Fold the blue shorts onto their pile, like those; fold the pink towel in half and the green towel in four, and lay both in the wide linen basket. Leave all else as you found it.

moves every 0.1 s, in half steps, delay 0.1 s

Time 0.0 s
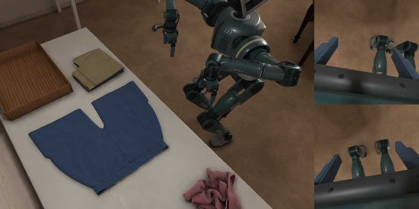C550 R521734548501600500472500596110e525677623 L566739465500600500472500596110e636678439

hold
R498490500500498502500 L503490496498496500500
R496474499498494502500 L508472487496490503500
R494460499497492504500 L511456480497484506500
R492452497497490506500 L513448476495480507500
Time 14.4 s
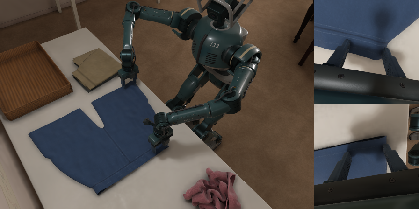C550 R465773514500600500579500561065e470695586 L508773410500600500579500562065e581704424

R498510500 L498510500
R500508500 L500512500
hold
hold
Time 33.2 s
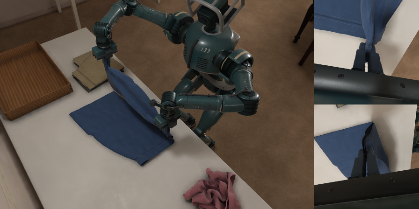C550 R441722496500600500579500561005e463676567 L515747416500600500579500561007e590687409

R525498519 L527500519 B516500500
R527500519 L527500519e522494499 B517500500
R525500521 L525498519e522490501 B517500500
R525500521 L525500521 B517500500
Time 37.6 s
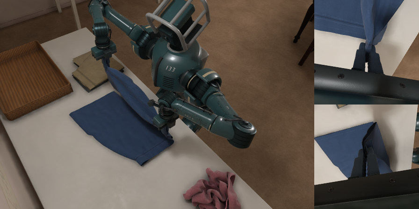C550 R441721495500600500579500561005e426677568 L514747416500600500579500561007e578690376

hold
hold
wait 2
R493508495502500498500 L497502496502500498500
R487514490 L493504493
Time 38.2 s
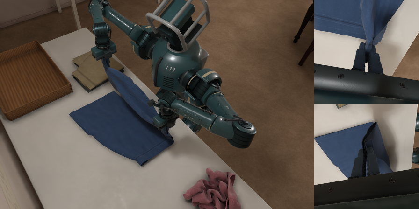C550 R441721495500600500579500561005e426677568 L514747416500600500579500561007e578690376

R482518486503500496500 L491506491503500496500
R482520486503498496500 L491506491503500496500
R480522487505498495500 L488506489503500496500
R478522485505500495500 L488508489503500494500
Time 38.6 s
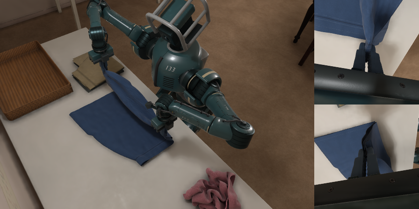C550 R437725492503600502579497561005e424678565 L512748414503600502579497562007e576690375

R478524483505500495500 L488508489503500494500
R477524481505500493500 L488510489505500493500
R475524479503500494500 L487510490505500495500
R471524478503500494500 L486510488505500493500
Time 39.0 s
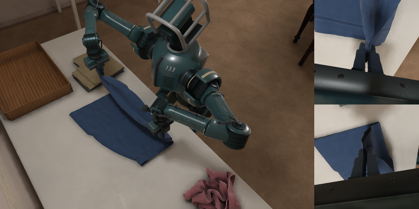C550 R432731488508599506579490561005e421680559 L509750411508600506578490561007e572690374

R469526478505500495500 L486510488505500493500
R469526478505500495500e492502469 L487514490505500493500
R469526478505500493500e492502467 L487514490505500493500
R469526478505500493500 L487514490505500493500
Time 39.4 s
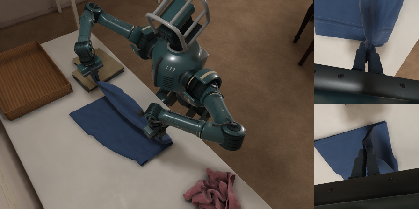C550 R426736484513599510578484561005e419681552 L506752409512599510578484561007e567691373

R471530478505500493500 L486514488505500493500
R471532478507500493500 L488516489507500491500
R471532478507500493500 L488516489507500491500
R473534479505500493500 L489516491505500491500
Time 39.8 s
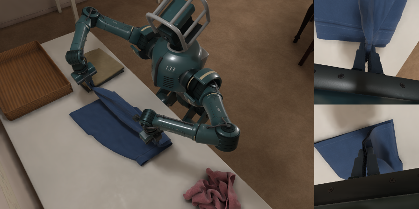C550 R420742479518597514577478560005e417683547 L504755407517598514577478560007e564691373

R473536479505500493500 L489516491505500493500
R473536481505500493500 L491518491507500493500
R475536481507500493500 L491518491507500491500
R478536483507500493500 L491518493507502491500
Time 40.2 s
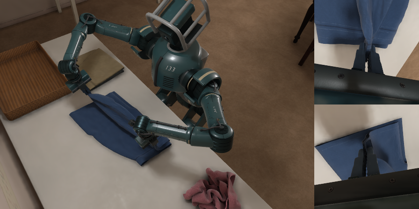C550 R414750474524595518575470559005e415689536 L501759405524595519575470559007e558693372

R480536485505500493500 L493518493505500493500e478502501
R482534486505500493500 L493518493505500493500
R484534488505500493500 L493516493505500493500
R485534490505500493500 L495516495505500491500
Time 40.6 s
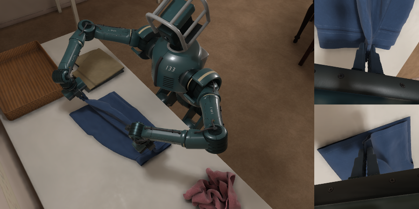C550 R410758471529593522573463557005e414694529 L499763404529593523573463557007e553694372

R485532492505500495500 L495514495505500493500
R487532492505500495500 L495514495505502493500
R489530491505500495500 L497514494505502493500
R489528493505498495500 L497514496503500494500
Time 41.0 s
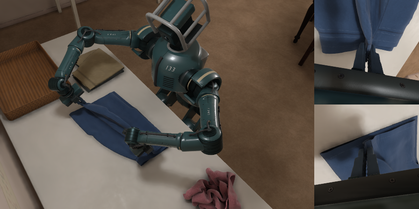C550 R408764469533591525572458556005e414698525 L498765403533591526571458556007e550696372

R491526495505498495500 L498512498503500496500
R493524495503500496500 L498512498503500496500
R496514497
L502502498
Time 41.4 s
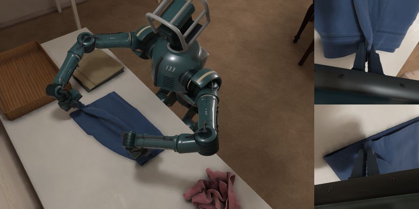C550 R406770468537588528569453555005e414703519 L497769402537588529569453555007e547698372

hold
R498500500
hold
hold
hold
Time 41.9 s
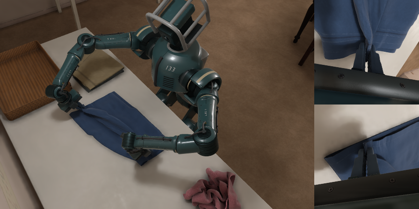C550 R406771468537588528569453555005e414703519 L497769402537588529569453555007e547698372

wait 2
R498500502502500502517 L502500500500500500515
hold
R500498500500500500500
hold
R500498500500500500514 L498498498498500500514
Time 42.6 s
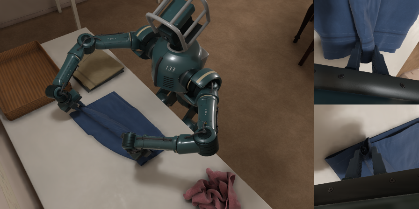C550 R405771468537588529570453554022e414703519 L497769402537588529569453555022e548698372

R496498497495500507500e501484508 L493496495493500507500
R489496491486500516519 L489496491488500516520
R484496486481500523500 L484496488483500522500e520482501
R480496483481500527500 L480496485479500525500e522482501
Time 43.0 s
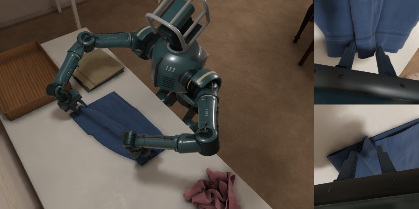C550 R404770467530593523573462557049e414699522 L496768401530592524572462557049e550696372

R475498481481500527500 L475498481479500527500e522486501
R473498477479500525500 L473500477479500527500e520494499
R469500476479500525500 L468500474479500525500
R466500474479500527500 L466500472479500525500
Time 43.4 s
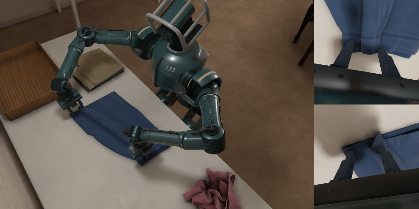C550 R399770463514598511577482561049e414696526 L491768397514598511577483561051e554694372

R464500473481500525500 L464498473481500525500
R464496471481500523500 L464496473481500525500
R462494471483500522500 L464494471483500522500
R462488473485500520500 L464488471484500518500
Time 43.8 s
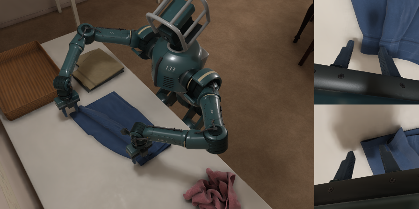C550 R391769456494600495579508561049e414695529 L483767391493600495578508562051e556694372

R468476474488500516500 L468478474488500516500
R473464479490500513500 L473464479490500513500e503484504
R482450486493500509500 L482450484e505476505
R491436495 L491436493
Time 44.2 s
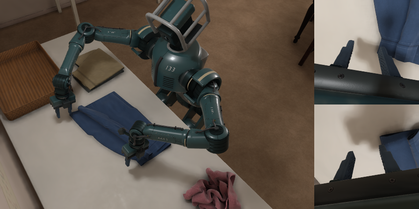C550 R384764451483598487577522560049e414692529 L476761386483598487577522560051e556691373

R504428501501500496500 L503428504502500498500
R513426510507500491500 L513426510507500493500
R518436516509500491500 L518436514509500491500
R520448513507500491500 L518446514507500491500
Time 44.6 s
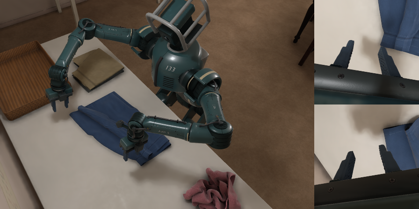C550 R385750452485598488577519560049e415688530 L477748386485598488577519561051e558688374

R513468508 L512468511
R504488503502500498500 L505488505
hold
hold
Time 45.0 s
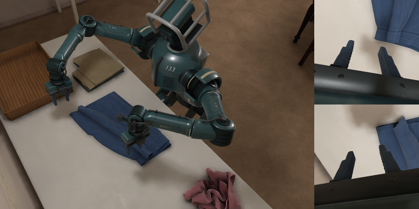C550 R388743454489599491578514561049e416685530 L480741388489599491578514561051e559685375

R519502504502500500463 L502504514502500498463e494492503
R537502505502500498500 L504508528503500496500e490490503
R549504508503500496500 L505510538503500496500
R556508509503500496500 L506512542503500496500
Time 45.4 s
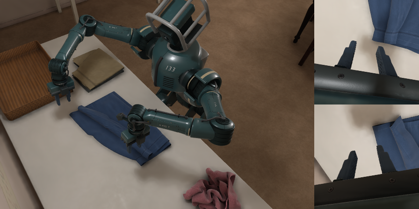C550 R391743454490599492578513561036e416684531 L480742391490599492578513561037e558684375

R560512510503500496500e504490512 L506516546503500496500
R564514510503500496500e505488509 L507518550503500496500
R566518511503500494500 L507522552505502495500
R570522513505500493500 L507524552505500495500
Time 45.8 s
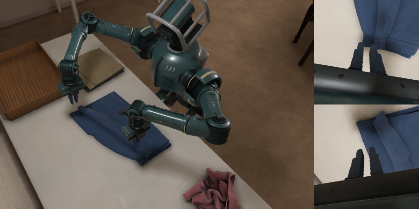C550 R406746457493600495578509561012e417682534 L482745402494600495578508562014e553684375

R570524513505500493500 L507528554505500493500
R572526513505500493500 L509530555505500493500
R570530513505500493500 L509532555505500495500e471496506
R570530513503500494500 L509532555503500496500
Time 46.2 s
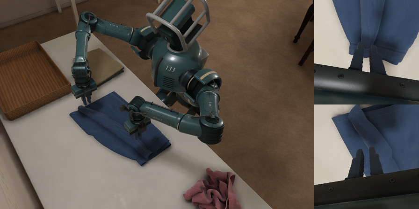C550 R421751460498600498579503562012e417682534 L483751413498600498579502562014e547684376

R575532516 L510534557
R577536516502500498500e503496490 L508536559
R573540515 L507538554
R562542512 L508540543
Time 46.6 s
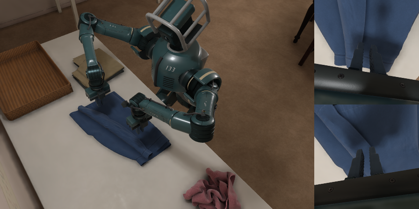C550 R437758463500600500579500562012e417682532 L486759425500600499579500562014e539684378

R542544509 L504542528
R523546503 L500542514
R506546499 L498540500
R497546496 L496538497
